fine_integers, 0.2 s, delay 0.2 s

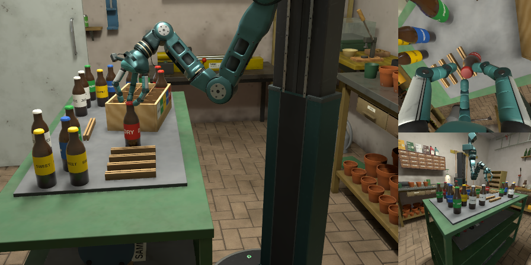R 400 -300 1049, 29 -2 -96, -95 9 -29, 36, tips 0 -26 152, 22 13 152, -23 13 153. Base. Camera 1006 855 1422, -57 -74 -36, -79 62 -1
39961,-29976,104913,-19673,21572,-3182,3574,0,-2631,15212,2233,1289,15216,-2288,1321,15265,0,0,0

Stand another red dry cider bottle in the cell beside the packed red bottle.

39928,-29989,103702,-19680,21577,-3205,920,0,-1263,14719,541,279,14531,-530,272,14484,1,0,-1
